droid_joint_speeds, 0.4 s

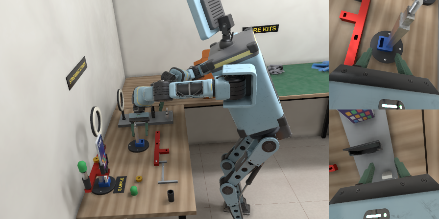R joints 74 28 -61 108 -136 96 -128, 509 -108 870, 31 6 -95, 20 -98 0, 56. L joints 111 5 -121 58 -92 98 -26, 563 192 853, -12 62 -77, 98 19 1, 64. Torso joints 439. Base. Camera 75 1446 1703, 22 -85 -47, -97 -21 -9

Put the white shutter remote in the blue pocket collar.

[0.00, 0.00, 0.00, 0.00, 0.00, 0.00, 0.00, 0.49, 0.26, 0.39, 0.00, 1.22, -0.21, -0.21, 0.18, 0.41, 0.000, 0.000, 0.000, 0.000]
